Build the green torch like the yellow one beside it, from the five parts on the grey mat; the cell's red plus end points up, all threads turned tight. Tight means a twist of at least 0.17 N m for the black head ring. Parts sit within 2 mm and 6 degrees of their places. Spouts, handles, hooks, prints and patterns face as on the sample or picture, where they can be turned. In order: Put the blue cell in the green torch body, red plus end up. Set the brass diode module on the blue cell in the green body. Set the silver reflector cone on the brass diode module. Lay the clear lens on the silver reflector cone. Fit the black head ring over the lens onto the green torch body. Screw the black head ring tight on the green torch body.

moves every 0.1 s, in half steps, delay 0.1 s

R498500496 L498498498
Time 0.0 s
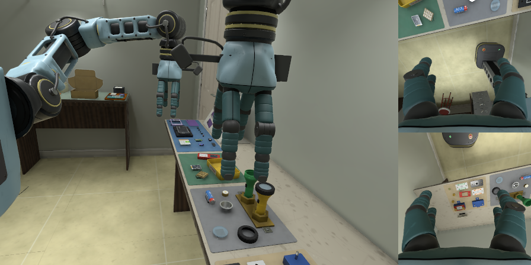C518 R515528324500600500497500600112t519434631i519566631m481566631r481434631e472487262 L480536417500600500503500400112t519566631i519434631m481434631r481566631e405493427

B500502500
B501506500
B501512500
B502519500
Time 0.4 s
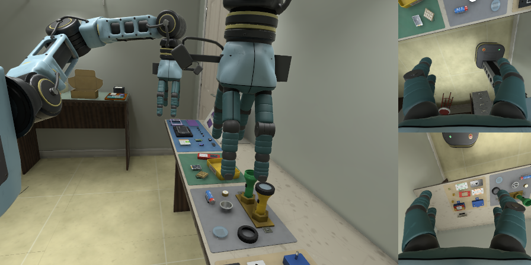C518 R515528325500600500497500600112t519434631i519566631m481566631r481434631e472487263 L480535418500600500503500400112t519566631i519434631m481434631r481566631e405493428

R496498504 B502526500
B503531500
B503536499
B504541499
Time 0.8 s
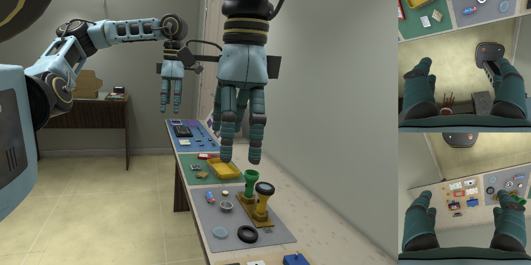C518 R516528337500600500497500600112t519434631i519566631m481566631r481434631e472487274 L481535430500600500503500400112t519566631i519434631m481434631r481566631e406493438

B505546500
B505550500
B505554500
R498500500 B505557499
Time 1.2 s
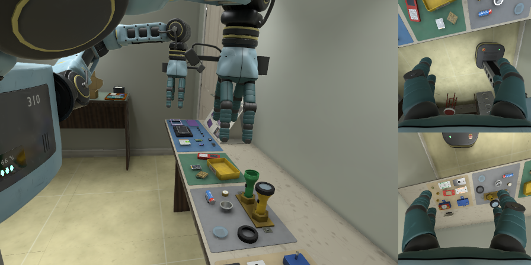C518 R517528357500600500497500600112t519434631i519566631m481566631r481434631e473487293 L483535449500600500503500400112t519566631i519434631m481434631r481566631e407493457

B505559499
B506561499
B506562500
B506562500
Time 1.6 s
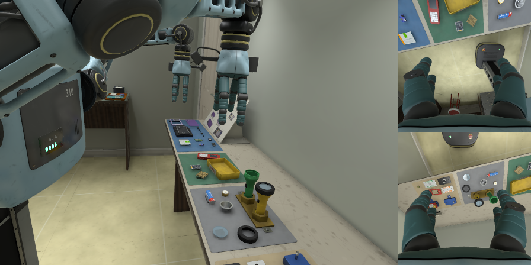C518 R519528382500600500497500600112t519434631i519566631m481566631r481434631e475487317 L484535475500600500503500400112t519566631i519434631m481434631r481566631e409493482

B505561500
L496498496 B506560499
B506559499
B505557500
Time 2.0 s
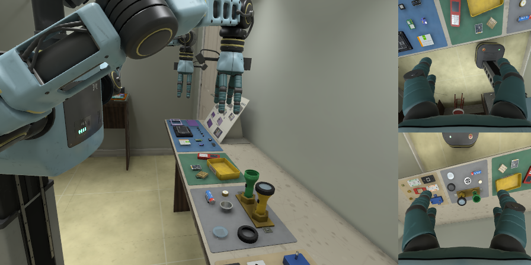C518 R521528408500600500498500600112t519434631i519566631m481566631r481434631e477487343 L486536501500600500503500400112t519566631i519434631m481434631r481566631e411493508

B505554500
B505550500
B505546499
B504542499
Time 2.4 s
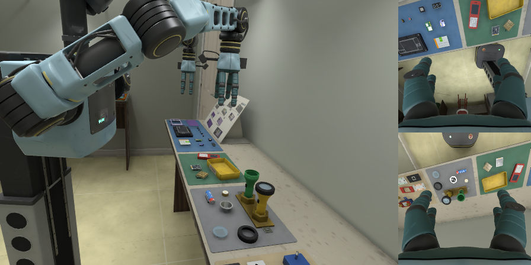C518 R522528431500600500498500600112t519434631i519566631m481566631r481434631e478487366 L488536524500600500503500400112t519566631i519434631m481434631r481566631e413493531

B503537500
B503531500
B502525500
B502519500
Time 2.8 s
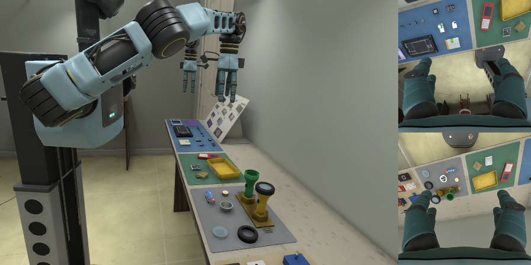C518 R523528446500600500498500600112t519434631i519566631m481566631r481434631e479487382 L489536538500600500503500400112t519566631i519434631m481434631r481566631e414493547

B501513500
B501507500
hold
hold
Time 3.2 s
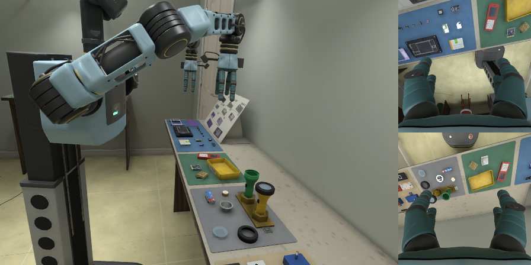C518 R524528450500600500498500600112t519434631i519566631m481566631r481434631e480487388 L489536543500600500503500400112t519566631i519434631m481434631r481566631e414493554

hold
hold
hold
R495508492500492498500t500507500i500493500m500493500r500507500
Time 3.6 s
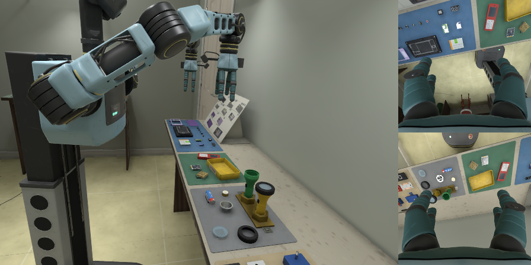C518 R524528450500600500498500600112t519434631i519566631m481566631r481434631e480487389 L489535543500600500503500400112t519566631i519434631m481434631r481566631e414493554

R495518482500484496500t500512500i500488500m500488500r500512500
R494532470501472492500t500511500i500489500m500489500r500511500
R491542465501464490500t500511499i500489499m500489499r500511499
R491550463503458490500t500511500i500489500m500489500r500511500
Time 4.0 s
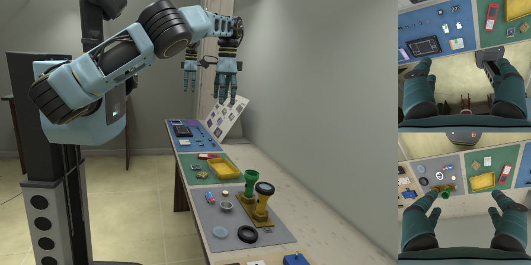C518 R523531447503600500487500599092t519446631i519554632m481554632r481446632e480487384 L489536543500600500503500400112t519566631i519434631m481434631r481566631e414493554

R489554463503456490500t500511500i500489500m500489500r500511500e505508435
R491554463503456490500t500512500i500488500m500488500r500512500e505510437
R491554463503456490500t500512500i500489500m500489500r500511500e503514438
R491554463505456492500t500512500i500489500m500489500r500511500e506520439
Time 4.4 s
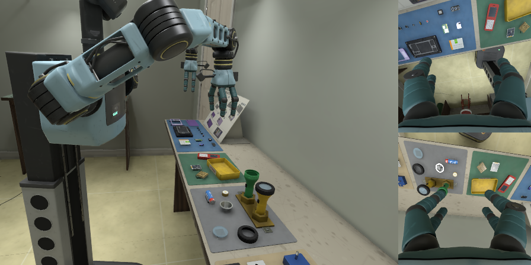C518 R522541442509600503462500592064t519461631i519541631m481541631r481459631e481488373 L489536543500600500503500400112t519566631i519434631m481434631r481566631e414493554

R491556463505456492500t500512500i500488500m500488500r500512500e504524440
R491556465507456491500t500511500i500488500m500488500r500512500e504526442
R492558467507456491500t500505500i500489500m500489500r500511500
R492556469507456491500t500504500i500494500m500494500r500506500
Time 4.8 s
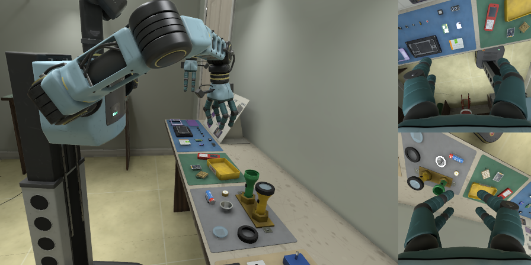C518 R522551436513599510439500579036t519475631i519528632m481528632r481472632e482491362 L489535543500600500503500400112t519566631i519434631m481434631r481566631e414493554

R492558469507456491500t500504499i500495499m500495499r500505499
R492558469507456491500t500509497i500488496m500488496r500512496
R492560471510456493500t500499500i500499500m500499500r500501500
R492560473510456495500t500497501
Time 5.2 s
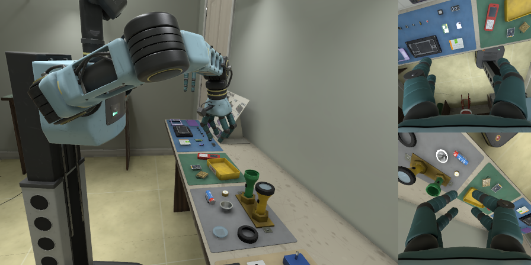C518 R520561431514597518420501560020t519482630i519518630m481518630r481482630e482498352 L489536543500600500503500400112t519566631i519434631m481434631r481566631e414493554

R494560472510456495500e495542454
R494560474510456495500e495542460
R496560474512456495500e493542462
R494562476512456495500
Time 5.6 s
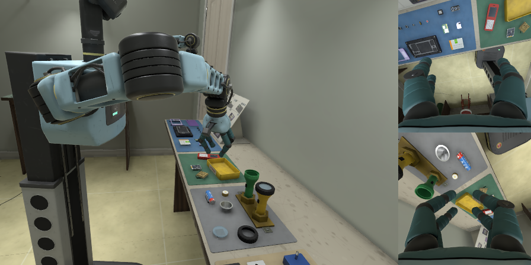C518 R520571427511596527407500537028t519478631i519522631m481522631r481478631e482505344 L489535543500600500503500400112t519566631i519434631m481434631r481566631e414493554

R496562476512456497500
R496562478512456497500
R497562480512456499500
R497562484512456499500
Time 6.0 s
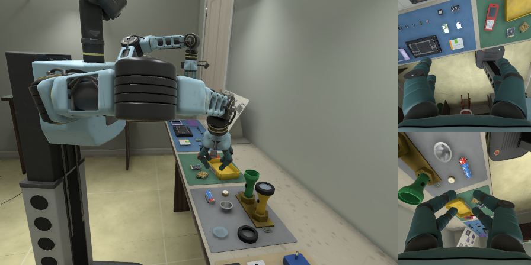C518 R519582423504593536401500512028t519478631i519522631m481522631r481478631e481514339 L489535543500600500503500400112t519566631i519434631m481434631r481566631e414493554

R497564486512456499500
R499568486510456499500e506546502
R499570488510460499500e506544506
R497568492506472500500
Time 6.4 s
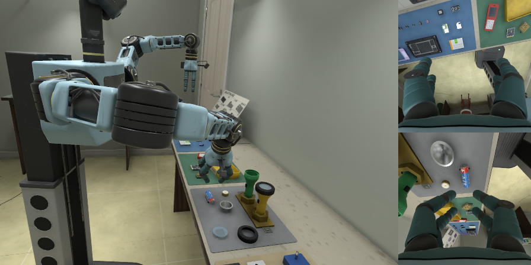C518 R519593421494591541401500485028t519478631i519522631m481522631r481478631e481523337 L489535543500600500503500400112t519566631i519434631m481434631r481566631e414493554

R498562494
R496540496
hold
R498504498
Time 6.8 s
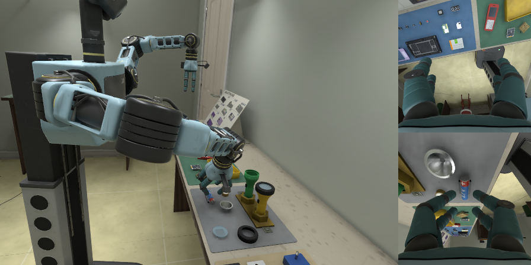C518 R519603421490590542403500476028t519478631i519522631m481522631r481478631e482528338 L489536543500600500503500400112t519566631i519434631m481434631r481566631e414493554

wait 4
R498498498
hold
hold
R498516494498500500500
R497534492494500498500
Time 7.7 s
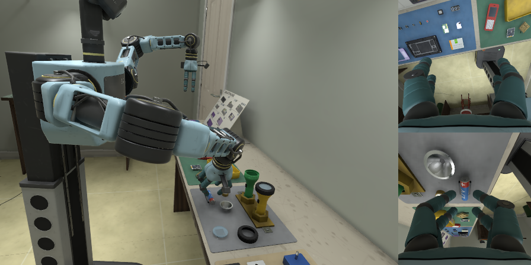C518 R519603421490590542403500476028t519478631i519522631m481522631r481478631e482529338 L489535543500600500503500400112t519566631i519434631m481434631r481566631e414493554

R497544492
R498540496
R498526498
hold
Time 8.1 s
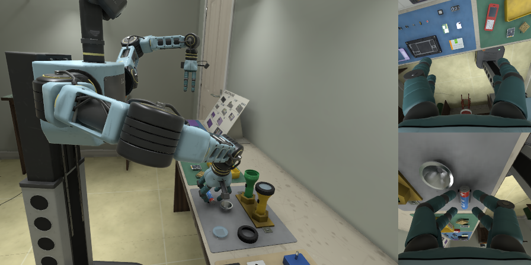C518 R519609420490591540403500476028t519478631i519522631m481522631r481478631e483531339 L489536543500600500503500400112t519566631i519434631m481434631r481566631e414493554

hold
hold
hold
R498498498t500505500i500495500m500495500r500505500
hold
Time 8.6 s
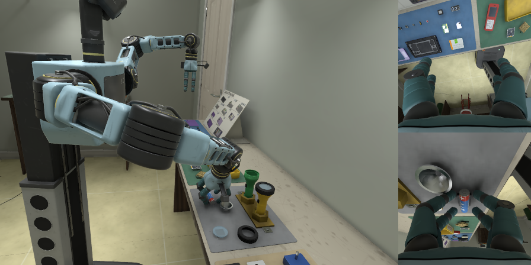C518 R519611420490591540403500476028t519478631i519522631m481522631r481478631e483532340 L489536543500600500503500400112t519566631i519434631m481434631r481566631e414493554

Rt500505500i500495500m500494500r500506500
Rt500505500i500495500m500494500r500506500
Rt500505500i500495500m500495500r500506500
Rt500501500i500495500m500494500r500506500
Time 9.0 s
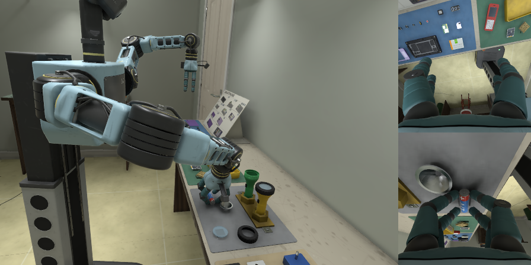C518 R519611420490591540403500476016t519484631i519516631m481515631r481485631e483532340 L489536543500600500503500400112t519566631i519434631m481434631r481566631e414493554

Rt500499500i500499500m500494500r500506500
Rm500494500r500506500
Rm500494500r500506500
Rt500502499i500497499m500498499r500501499
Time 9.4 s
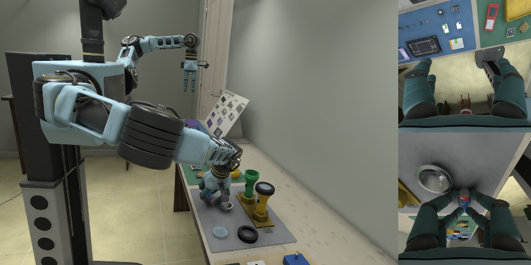C518 R519611420490591540403500476016t519483632i519516632m481509631r481492631e483532340 L489535543500600500503500400112t519566631i519434631m481434631r481566631e414493554

Rt500503499i500496499m500499499r500501499
Rt500503499i500495499m500499499r500501499
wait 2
R498482502508500501500e495494492
R497464508516500503500e493494488
R493448517523500506500
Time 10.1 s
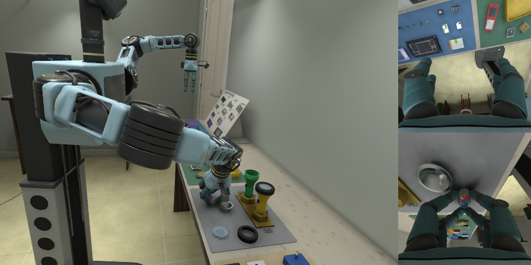C518 R519609420490590542403500476015t519484631i519515632m481507631r481493631e483532339 L489536543500600500503500400112t519566631i519434631m481434631r481566631e414493554

R490444525527500506500
R490450533527500506500
R490460533525500506500
R492476525
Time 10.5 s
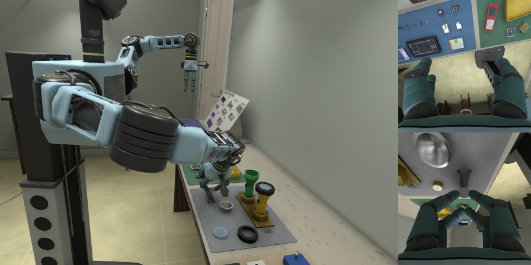C518 R517601425487583554403500477014t519484631i519514632m481507631r481493631e481531337 L489535543500600500503500400112t519566631i519434631m481434631r481566631e414493554

hold
R498496504504500500500
R498498498
hold
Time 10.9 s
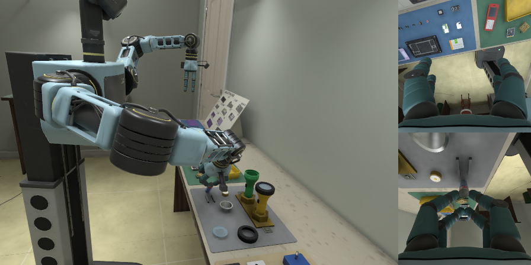C518 R517598428486580558403500476014t519484631i519514632m481507631r481493631e481533336 L489536543500600500503500400112t519566631i519434631m481434631r481566631e414493554

hold
Rt500505499i500493497m500495498r500505498
R498496500i500492497r500506498
R500478500494500498500m500495498
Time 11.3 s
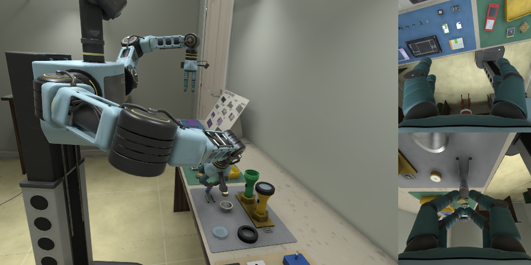C518 R517598427486580559403500477013t519484631i519514632m481507631r481493631e480533336 L489535543500600500503500400112t519566631i519434631m481434631r481566631e414493554

R502456500488502497500t500505498i500492497r500505498
R510430501476506496500e515438519 Le500500500
R520414503466510495500e523420536
R534406503457510493500
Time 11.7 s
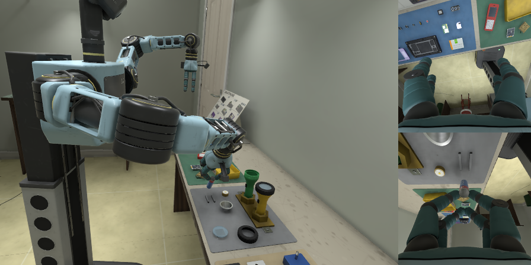C518 R518591427488585552402500478013t519485631i519514631m481507631r481494631e481528337 L489535543500600500503500400112t519566631i519434631m481434631r481566631e414493554

R548410502455512493500
R564420503453512493500
R577432504454512495500
R587446506454512495500e531454622
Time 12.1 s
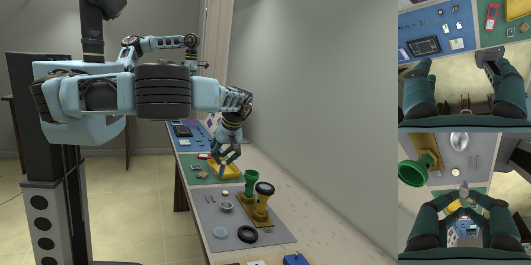C518 R527576428495596528401499485013t519485631i519514631m481507631r481494631e486515347 L489536543500600500503500400112t519566631i519434631m481434631r481566631e414493554

R591458505456512497500
R589472505458510497500
R581484504464508497500
R562498503476506498500
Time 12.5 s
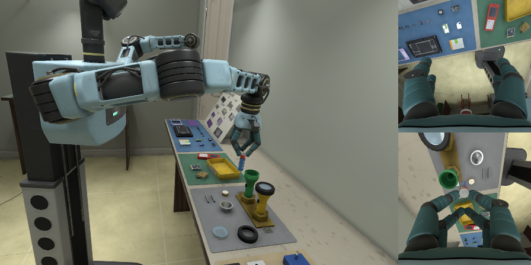C518 R543570428496600503400497492013t519485631i519514631m481507631r481494631e491509369 L489536543500600500503500400112t519566631i519434631m481434631r481566631e414493554

R542506499
R522508496
hold
hold
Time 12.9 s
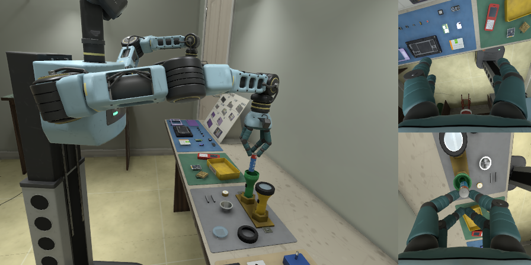C518 R550570429497600495400496495013t519485631i519514631m481507631r481494631e492513383 L489536543500600500503500400112t519566631i519434631m481434631r481566631e414493554

R498500498500500498500
hold
R498500498
R498508498500500498500
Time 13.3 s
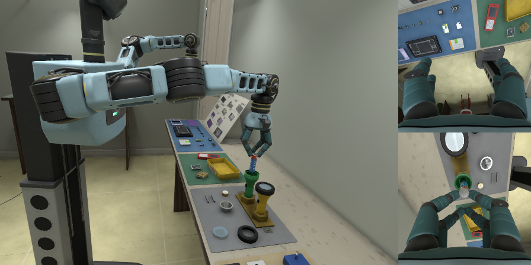C518 R551570429498600495400497495013t519485631i519514631m481507631r481494631e492513383 L489536543500600500503500400112t519566631i519434631m481434631r481566631e414493554

R498520498498500498500
R498532498
R498540498498498496500
R498544498498500496500
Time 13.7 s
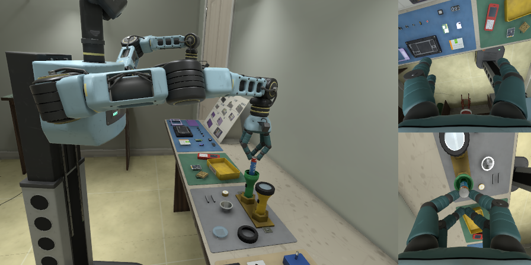C518 R551574429498600494400498495013t519485631i519514631m481507631r481494631e492514383 L489535543500600500503500400112t519566631i519434631m481434631r481566631e414493554

R498544498
R496540498e503516508
R496536496e503512508
R498526496
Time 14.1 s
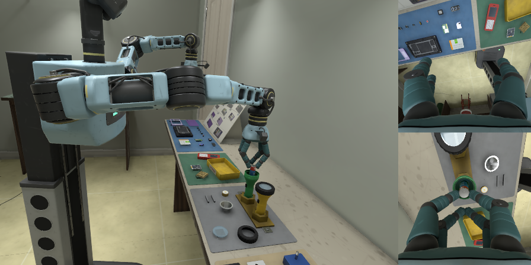C518 R551582429500600493400499495013t519485631i519514631m481507631r481494631e492517383 L489536543500600500503500400112t519566631i519434631m481434631r481566631e414493554

hold
R498504498
hold
hold
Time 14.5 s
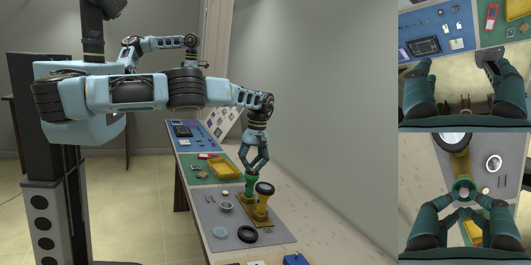C518 R551584429500600493400499495013t519485631i519514631m481507631r481494631e493518383 L489536543500600500503500400112t519566631i519434631m481434631r481566631e414493554

hold
hold
R496498496
hold
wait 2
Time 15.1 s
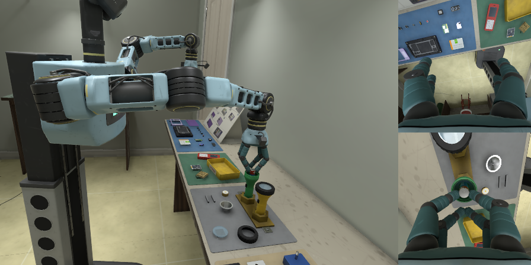C518 R551584429500600493400499495013t519485631i519514631m481507631r481494631e493518383 L489536543500600500503500400112t519566631i519434631m481434631r481566631e414493554

Rt500503499i500493497m500496498r500504498
Rt500501499i500498499m500499499r500501499
Rt500499500i500501500m500501500r500499500
Rt500497500i500503500m500503500r500497500
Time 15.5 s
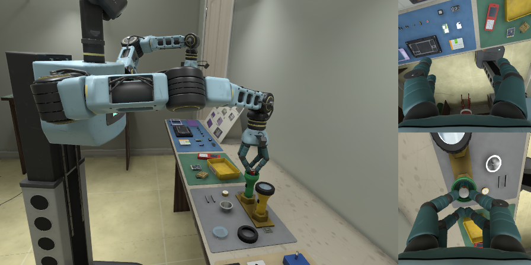C518 R551584429500600493400499495014t519484631i519514631m481507631r481494631e493518383 L489536543500600500503500400112t519566631i519434631m481434631r481566631e414493554

Rt500495500i500505500m500505500r500495500
Rt500493500i500507500m500512500r500488500
Rt500498500i500504499r500489500
hold
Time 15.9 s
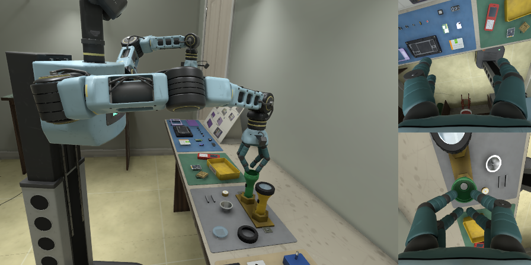C518 R551584429500600493400499495024t519479631i519519632m481513631r481488631e493518383 L489536543500600500503500400112t519566631i519434631m481434631r481566631e414493554

Rr500496500
hold
hold
R484482501500498500500t500495500i500505500m500506500r500494500
R469468508502496500500
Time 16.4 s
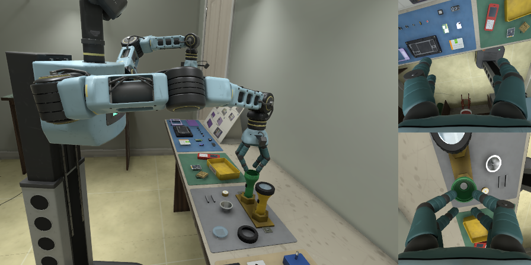C518 R551584429500600493400499495025t519479631i519521631m481520631r481480631e493518383 L489536543500600500503500400112t519566631i519434631m481434631r481566631e414493554

R437466519504496500500
R414484526506494500500
R412528527506492502500e499490464
R426570524506492502500e503512480
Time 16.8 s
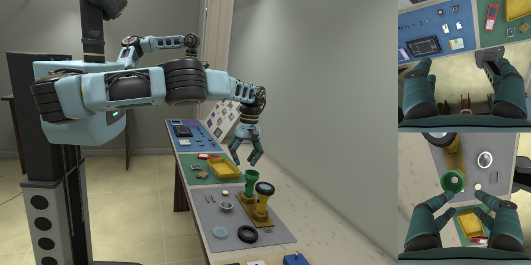C518 R543580432501600495400500493035t519474631i519525631m481525631r481475631e492513377 L489536543500600500503500400112t519566631i519434631m481434631r481566631e414493554

R449602516506492502500e505536490
R467612508506492502500e508552497
R480598503506494502500e506550500
R490576499e504542504
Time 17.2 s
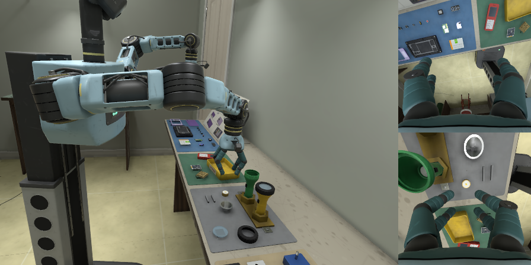C518 R533594435500600498401500488035t519474631i519526631m481526631r481474631e493517374 L489536543500600500503500400112t519566631i519434631m481434631r481566631e414493554

R494544498e502524506
hold
R498504498
hold
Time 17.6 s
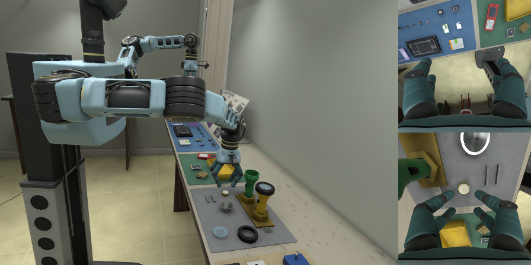C518 R531605435500600499401500486035t519474631i519526631m481526631r481474631e493522375 L489536543500600500503500400112t519566631i519434631m481434631r481566631e414493554

hold
hold
R500518498
R500536500
R500546500
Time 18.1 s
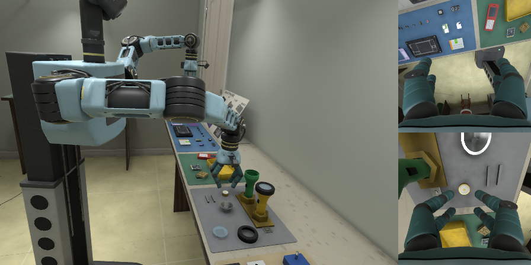C518 R532606435500600500401500486035t519474631i519526631m481526631r481474631e493522375 L489535543500600500503500400112t519566631i519434631m481434631r481566631e414493554

R498540500
R498524498
hold
hold
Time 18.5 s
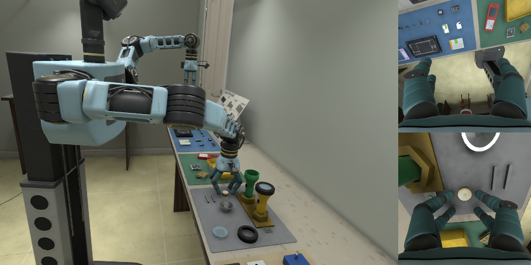C518 R532613436500600500401500486035t519474631i519526631m481526631r481474631e493527376 L489536543500600500503500400112t519566631i519434631m481434631r481566631e414493554

R498500498t500505500i500496500m500496500r500504500
hold
Rt500505500m500496500r500504500
Rt500505500i500496500m500496500r500504500
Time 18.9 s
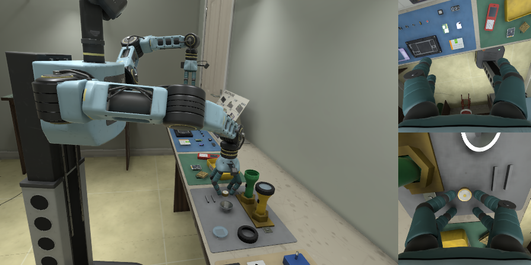C518 R532613436500600500401500486028t519478631i519523631m481523631r481477631e493527376 L489536543500600500503500400112t519566631i519434631m481434631r481566631e414493554

Rt500505500i500496500m500496500r500504500
Rt500505500m500496500r500504500
Rt500499500i500501500m500496500r500504500
Rt500499500m500496500r500504500
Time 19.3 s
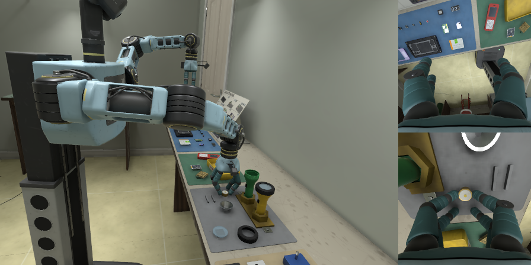C518 R532613436500600500401500486021t519483631i519520631m481518631r481482631e493527376 L489536543500600500503500400112t519566631i519434631m481434631r481566631e414493554

Rm500496500r500504500
Rm500496500r500504500
Rm500496500r500504500
Rm500496500r500504500
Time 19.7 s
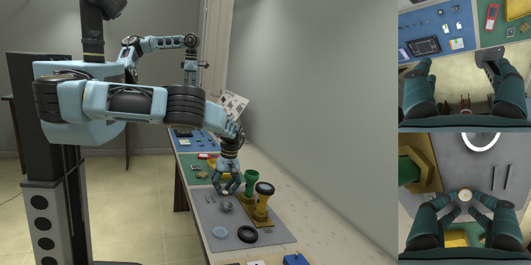C518 R532613436500600500401500486023t519482631i519521631m481514631r481486631e493527376 L489536543500600500503500400112t519566631i519434631m481434631r481566631e414493554

Rm500496500r500504500
Rm500496500r500504500
Rm500496500r500504500
Rm500496500r500504500
